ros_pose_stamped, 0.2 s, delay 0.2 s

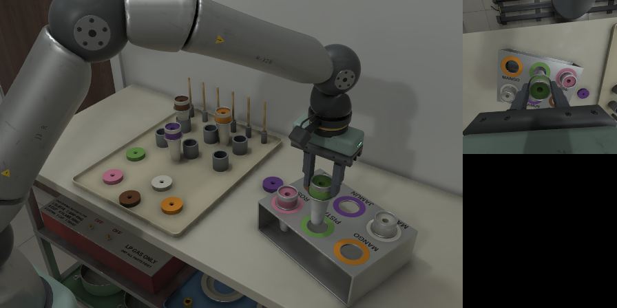R 494 -351 186, 0 0 -100, 0 100 0, 41. Base. Camera -154 -628 735, 66 49 -57, 58 -81 -2
pose: {position: {x: 0.4936, y: -0.3506, z: 0.1857}, orientation: {x: 0.000, y: 1.000, z: 0.001, w: 0.000}}
gripper: {position: 0.0414}
base: {forward: 0.0000, left: 0.0000, turn_left: 0.000}

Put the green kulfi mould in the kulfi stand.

pose: {position: {x: 0.4943, y: -0.3502, z: 0.1311}, orientation: {x: 0.000, y: 1.000, z: 0.002, w: 0.000}}
gripper: {position: 0.0314}
base: {forward: 0.0000, left: -0.0003, turn_left: 0.000}
